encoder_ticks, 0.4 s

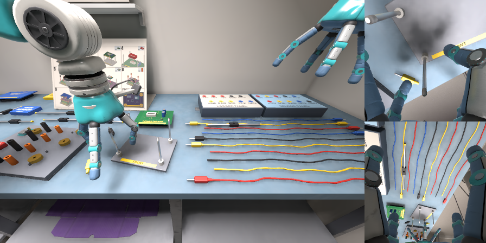R joints 80 72 -74 98 -73 81 75, 467 -302 206, -4 18 -98, -83 54 13, 126, tips 0 -73 123, 72 0 123, 0 72 123, -72 0 123. L joints 80 49 -92 115 -100 70 0, 378 164 60, 0 0 -100, 11 -99 0, 65, tips 0 41 123, 96 0 109, 0 -38 124, -92 0 113. Torso joints 504. Base. Head 0 34. Camera 165 0 266, 82 0 -57, 0 -100 0
2961,2871,1202,3166,1218,2966,2904,126,0,-73,123,72,0,123,0,72,123,-72,0,123,2955,2608,1002,3358,913,2845,2045,65,0,41,123,96,0,109,0,-38,124,-92,0,113,504,0,0,2048,2049,2439

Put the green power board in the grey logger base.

2958,2869,1201,3166,1216,2963,2903,126,0,-73,123,72,0,123,0,72,123,-72,0,123,3011,2630,1028,3365,987,2874,2028,109,0,61,123,96,0,109,0,-61,124,-94,0,110,506,0,0,2048,2050,2439
